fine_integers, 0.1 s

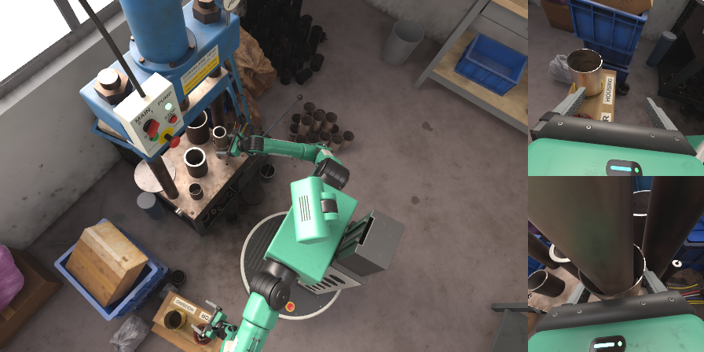R 605 -258 599, 81 19 -56, 23 -97 1, 83. L 276 455 393, 83 -1 -56, 0 -100 1, 110. Base. Camera 134 360 2068, 13 -37 -92, -87 -49 7
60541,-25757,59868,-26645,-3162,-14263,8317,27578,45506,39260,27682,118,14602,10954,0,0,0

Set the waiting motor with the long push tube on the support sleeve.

60479,-25754,63452,-26494,-3148,-14526,7324,30076,40945,41723,27159,-1243,14423,10955,11,-1,2
